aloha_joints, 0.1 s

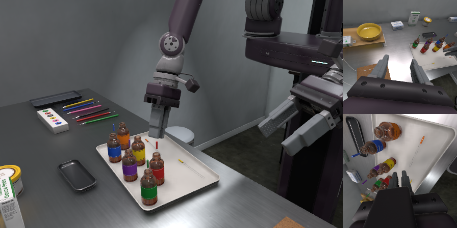R joints -5 50 18 83 52 9 27, 587 -111 920, 38 17 -91, -87 -27 -41, 13. L joints 14 21 41 98 -49 -40 -164, 555 198 1026, 75 -32 -59, -41 -91 -3, 60. Torso joints 790. Camera 961 411 1252, -58 -71 -40, -77 63 -1
[0.239, 0.373, 0.723, 1.714, -0.852, -0.700, -2.869, 0.63, -0.092, 0.865, 0.315, 1.454, 0.912, 0.165, 0.474, 0.14, 0.790]

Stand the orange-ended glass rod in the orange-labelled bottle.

[0.239, 0.373, 0.723, 1.713, -0.851, -0.699, -2.869, 0.63, -0.019, 0.915, 0.276, 1.423, 0.931, 0.310, 0.515, 0.14, 0.790]
